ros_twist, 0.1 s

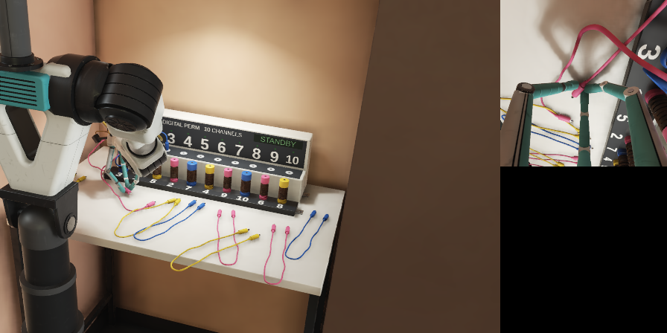R 540 64 18, -16 -21 -96, 88 -48 -4, 5, tips 0 -15 197, 3 5 196, -4 4 198. Base. Camera -886 -646 864, 88 19 -43, 25 -97 8

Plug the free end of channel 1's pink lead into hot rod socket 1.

twist: {linear: {x: -0.004, y: -0.001, z: 0.027}, angular: {x: 0.00, y: 0.00, z: 0.00}}
gripper: {position: 0.018}
thumb: {thumb_x: 0.000, thumb_y: -0.044, thumb_z: 0.020}
index: {index_x: 0.051, index_y: 0.032, index_z: 0.035}
middle: {middle_x: -0.049, middle_y: 0.028, middle_z: 0.036}
cmd_vel: {linear: {x: 0.000, y: 0.000}, angular: {z: 0.00}}
